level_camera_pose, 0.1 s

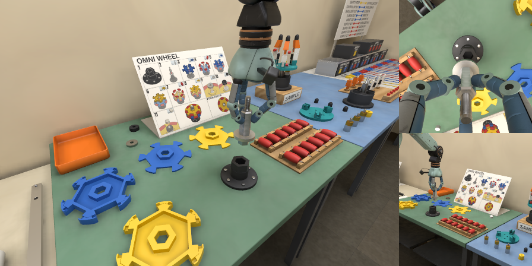R 105 196 402, 1 100 0, -91 0 41, 19, tips 0 -17 146, 15 9 146, -15 9 146. Base. Camera 376, -1 51 86, 100 2 0
R526549351501600500409500541019t500500500i500500500m500500500 B500500500

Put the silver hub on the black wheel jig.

R525551348500600500409500542004t500511494i484491491m516491491
